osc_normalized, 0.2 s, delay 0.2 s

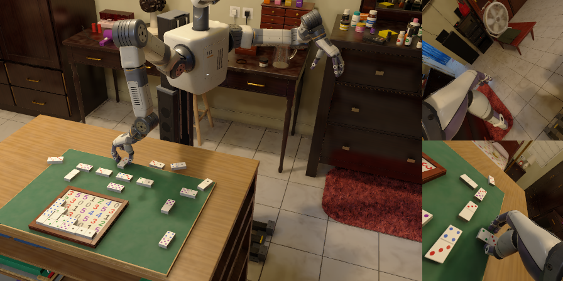R 95 -551 853, -3 0 -100, -96 -27 3, 34, tips 15 23 125, 23 71 125, 6 72 125, -10 41 66, -21 39 60. L 569 214 1110, 0 0 -100, -100 0 0, 96, tips 15 12 123, 21 -106 124, 4 -106 125, -13 -107 122, -28 -104 102. Base. Camera 1151 -1399 1814, -50 67 -55, 80 60 2

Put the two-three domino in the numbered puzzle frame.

[0.000, 0.000, 0.000, 0.000, 0.000, 0.000, 0.53, 0.000, 0.001, -0.003, 0.003, -0.002, 0.000, 0.000, -0.015, 0.000, 0.000, 0.000, 0.000, 0.000, 0.000, 0.000, 0.000, 0.000, 0.000, 0.000, 0.000, 0.000, -1.00, 0.000, 0.000, 0.000, 0.000, 0.000, 0.000, 0.000, 0.000, 0.000, 0.000, 0.000, 0.000, 0.000, 0.000, 0.000, 0.000, 0.000, 0.000]
